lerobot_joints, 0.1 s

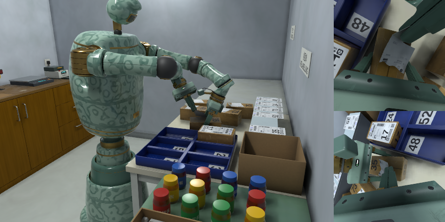R joints 95 -14 -104 95 109 -137 40, 427 73 119, 58 -30 -76, -75 -56 -35, 0. L joints 85 18 -91 72 136 -108 -77, 482 75 52, -38 -11 -92, -27 96 0, 81. Torso joints 290. Base. Camera 744 -1067 475, -35 89 -30, 93 36 -2
{"right_j1.pos": 95.2, "right_j2.pos": -13.7, "right_j3.pos": -103.8, "right_j4.pos": 95.0, "right_j5.pos": 108.8, "right_j6.pos": -137.5, "right_j7.pos": 40.1, "right_grip.pos": 0, "left_j1.pos": 85.3, "left_j2.pos": 18.3, "left_j3.pos": -91.0, "left_j4.pos": 71.9, "left_j5.pos": 135.7, "left_j6.pos": -108.4, "left_j7.pos": -77.0, "left_grip.pos": 74, "t1.pos": 289.9, "forward.pos": 0.0, "left.pos": 0.0, "turn_left.pos": 0.0}

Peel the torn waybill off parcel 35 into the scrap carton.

{"right_j1.pos": 95.5, "right_j2.pos": -13.7, "right_j3.pos": -103.4, "right_j4.pos": 94.9, "right_j5.pos": 109.1, "right_j6.pos": -137.5, "right_j7.pos": 39.9, "right_grip.pos": 0, "left_j1.pos": 85.1, "left_j2.pos": 18.4, "left_j3.pos": -90.9, "left_j4.pos": 72.0, "left_j5.pos": 135.5, "left_j6.pos": -108.2, "left_j7.pos": -77.1, "left_grip.pos": 69, "t1.pos": 289.7, "forward.pos": -0.1, "left.pos": 0.0, "turn_left.pos": 0.0}
